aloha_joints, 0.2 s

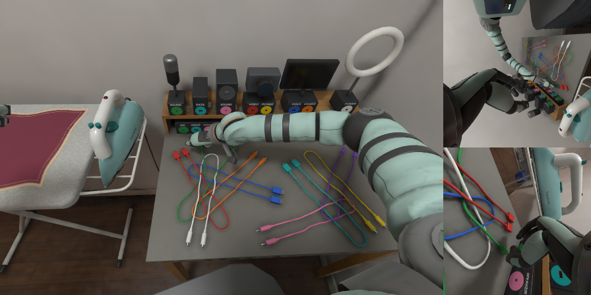R joints 61 49 -76 90 55 -29 1, 561 -119 41, 44 -9 -90, 32 94 7, 9, tips 14 24 90, 15 55 91, 5 37 62. L joints 71 100 -44 125 155 -56 -79, 406 190 406, 64 -31 -70, 44 90 0, 20, tips 13 -23 105, 18 -55 105, 4 -56 105. Torso joints 266. Base. Head -19 46. Camera 121 -25 606, 57 -22 -79, -32 -95 3
[1.239, 1.737, -0.760, 2.183, 2.712, -0.970, -1.375, 0.25, 0.013, -0.023, 0.105, 0.018, -0.055, 0.105, 0.004, -0.056, 0.105, 1.057, 0.855, -1.325, 1.572, 0.954, -0.509, 0.013, 0.11, 0.014, 0.024, 0.090, 0.015, 0.055, 0.091, 0.005, 0.037, 0.062, 0.266, 0.000, 0.000, 0.000, -0.332, 0.811]

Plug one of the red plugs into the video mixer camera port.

[1.238, 1.738, -0.760, 2.184, 2.713, -0.969, -1.375, 0.25, 0.013, -0.023, 0.105, 0.018, -0.056, 0.106, 0.004, -0.056, 0.105, 1.048, 0.899, -1.282, 1.696, 0.928, -0.605, 0.104, 0.12, 0.014, 0.024, 0.090, 0.015, 0.056, 0.091, 0.005, 0.037, 0.062, 0.266, 0.000, 0.000, 0.000, -0.332, 0.811]
